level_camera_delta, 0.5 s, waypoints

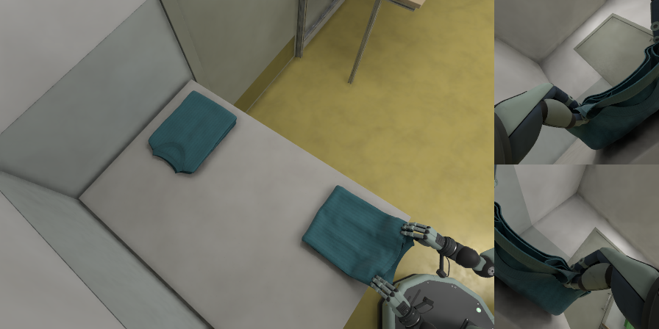R 426 1071 146, -82 43 38, -34 -89 29, 3, tips 13 28 107, 20 45 106, 3 43 107, -11 41 103. L 313 1071 -7, -56 43 70, 35 90 -27, 3, tips 12 -28 106, 16 -44 106, 3 -43 106, -11 -40 103. Base. Camera 1154, -10 93 36, 99 11 0

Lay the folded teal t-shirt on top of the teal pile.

R455351532458500446497t501528490i497487494m501491496r501498499 L455354534456500447497t503475491i501514494m501507496r500502499 B500500500
